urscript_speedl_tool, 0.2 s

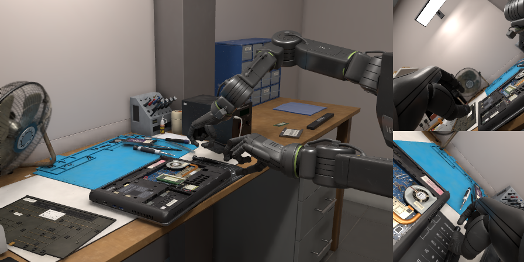R 14 393 1171, -3 100 1, -87 -4 50, 6, tips 14 26 91, 15 53 92, 6 37 62, -9 34 55, -18 34 49. L 79 304 804, -65 64 40, 54 77 -34, 23, tips 13 -22 105, 20 -57 106, 5 -57 105, -8 -34 55, -18 -33 50. Camera 450, 0 28 96, 100 0 0

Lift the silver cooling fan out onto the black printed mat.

speedl(in_tool([0.041, 0.011, 0.000, 0.02, -0.01, -0.11]), a=5) # right
rq_move(231) # right
set_thumb([0.000, -0.015, 0.000]) # right
set_index([-0.002, 0.013, -0.002]) # right
set_middle([0.000, 0.000, 0.000]) # right
set_ring([0.000, 0.000, 0.000]) # right
set_little([0.000, 0.000, 0.000]) # right
speedl(in_tool([0.000, 0.000, 0.000, 0.00, 0.00, 0.00]), a=5) # left
rq_move(182) # left
set_thumb([0.000, 0.000, 0.000]) # left
set_index([0.000, 0.000, 0.000]) # left
set_middle([0.000, 0.000, 0.000]) # left
set_ring([0.000, 0.000, 0.000]) # left
set_little([0.000, 0.000, 0.000]) # left
